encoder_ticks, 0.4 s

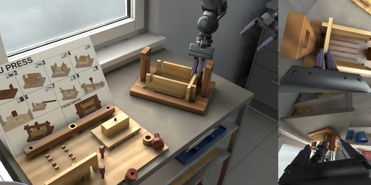R joints -14 46 -12 97 -60 3 -19, 308 -234 199, 14 74 -66, -95 -9 -29, 94. L joints 57 -17 -131 43 -71 6 108, 323 33 97, -26 32 -91, 79 62 0, 11. Torso joints 697. Base. Camera -453 725 756, 70 -38 -60, -47 -88 2
1883,2574,1911,3154,1365,2080,1831,94,2700,1858,560,2537,1243,2115,3275,11,697,0,0,2048

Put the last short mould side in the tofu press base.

1883,2575,1911,3155,1366,2080,1831,94,2700,1857,559,2535,1242,2116,3274,34,697,0,0,2048
